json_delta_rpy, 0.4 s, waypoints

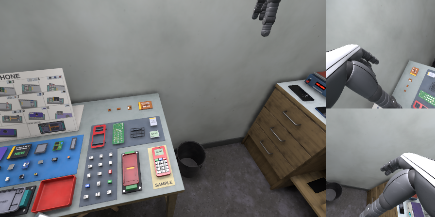R 561 -87 1340, 0 0 -100, 100 0 0, 96, tips 15 -12 123, 21 106 124, 4 106 125. L 454 339 1434, 0 0 -100, -100 0 0, 72, tips 15 12 123, 15 -105 124, 6 -43 78. Base. Camera 119 22 1455, 68 19 -71, 27 -96 0

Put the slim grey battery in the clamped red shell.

{"right": {"position": {"x": -3.6, "y": 2.1, "z": -6.0}, "rotation": {"roll": 0.0, "pitch": 0.0, "yaw": 1.0}}, "left": {"position": {"x": 2.6, "y": -1.4, "z": -7.0}, "rotation": {"roll": 0.0, "pitch": 0.0, "yaw": 0.5}, "grip": 0.69, "thumb": {"thumb_x": 0.0, "thumb_y": -3.9, "thumb_z": 1.0}, "index": {"index_x": 0.0, "index_y": 9.9, "index_z": 2.0}, "middle": {"middle_x": 0.0, "middle_y": -0.4, "middle_z": -3.7}}, "base": {"forward": 0.0, "left": -0.2, "turn_left": 0.0}}
